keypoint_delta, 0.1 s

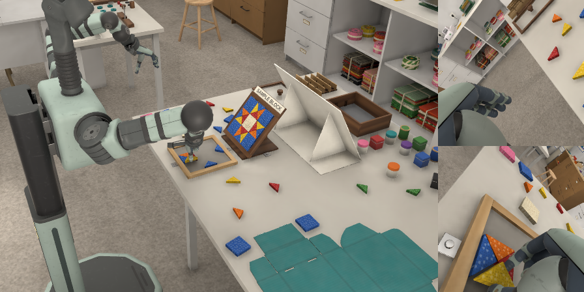R -103 1048 1423, 0 100 0, -8 0 100, 10, tips 13 23 104, 13 55 105, 5 37 56, -8 35 50. L -306 878 1831, -1 100 0, -79 -1 -62, 81, tips 13 10 103, 18 -89 104, 3 -89 105, -11 -90 102. Base. Camera 1929, 0 57 82, 100 0 0

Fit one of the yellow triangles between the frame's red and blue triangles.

R499501501500500496499500505t500499500i500501500m500500501r500500500 L500500500 B500500500
